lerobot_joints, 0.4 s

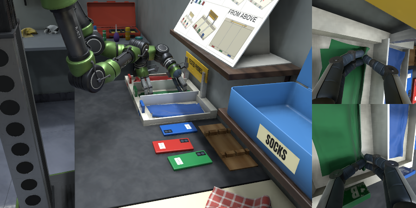R joints -41 9 91 5 -82 130, 457 40 38, 16 -42 -90, -9 -91 41, 0, tips 0 -5 142, 12 9 145, -12 8 145. L joints -5 18 68 68 -70 69, 647 24 38, 38 -40 -84, -8 -91 40, 0, tips 0 5 142, 12 -8 144, -12 -7 144. Torso joints 626. Base. Camera 72 -1087 625, 31 82 -47, 94 -34 3
{"right_j1.pos": -41.0, "right_j2.pos": 9.2, "right_j3.pos": 91.0, "right_j4.pos": 4.7, "right_j5.pos": -82.0, "right_j6.pos": 130.5, "right_grip.pos": 0, "right_thumb_x.pos": 0.0, "right_thumb_y.pos": -5.1, "right_thumb_z.pos": 141.6, "right_index_x.pos": 11.5, "right_index_y.pos": 8.7, "right_index_z.pos": 145.2, "right_middle_x.pos": -11.5, "right_middle_y.pos": 7.6, "right_middle_z.pos": 144.8, "left_j1.pos": -5.1, "left_j2.pos": 17.7, "left_j3.pos": 67.7, "left_j4.pos": 67.8, "left_j5.pos": -69.7, "left_j6.pos": 69.4, "left_grip.pos": 0, "left_thumb_x.pos": 0.0, "left_thumb_y.pos": 4.7, "left_thumb_z.pos": 141.6, "left_index_x.pos": 11.5, "left_index_y.pos": -7.8, "left_index_z.pos": 144.1, "left_middle_x.pos": -11.5, "left_middle_y.pos": -6.7, "left_middle_z.pos": 144.2, "t1.pos": 626.1, "forward.pos": 0.0, "left.pos": 0.0, "turn_left.pos": 0.0}

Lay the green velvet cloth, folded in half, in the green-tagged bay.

{"right_j1.pos": -41.0, "right_j2.pos": 9.1, "right_j3.pos": 91.0, "right_j4.pos": 4.8, "right_j5.pos": -82.1, "right_j6.pos": 130.4, "right_grip.pos": 17, "right_thumb_x.pos": 0.0, "right_thumb_y.pos": -20.0, "right_thumb_z.pos": 145.9, "right_index_x.pos": 11.5, "right_index_y.pos": 19.1, "right_index_z.pos": 146.9, "right_middle_x.pos": -11.5, "right_middle_y.pos": 18.1, "right_middle_z.pos": 146.5, "left_j1.pos": -5.2, "left_j2.pos": 17.7, "left_j3.pos": 68.1, "left_j4.pos": 67.7, "left_j5.pos": -69.7, "left_j6.pos": 69.8, "left_grip.pos": 17, "left_thumb_x.pos": 0.0, "left_thumb_y.pos": 19.8, "left_thumb_z.pos": 145.2, "left_index_x.pos": 11.5, "left_index_y.pos": -17.8, "left_index_z.pos": 146.5, "left_middle_x.pos": -11.5, "left_middle_y.pos": -18.6, "left_middle_z.pos": 146.6, "t1.pos": 626.1, "forward.pos": 0.0, "left.pos": 0.0, "turn_left.pos": 0.0}
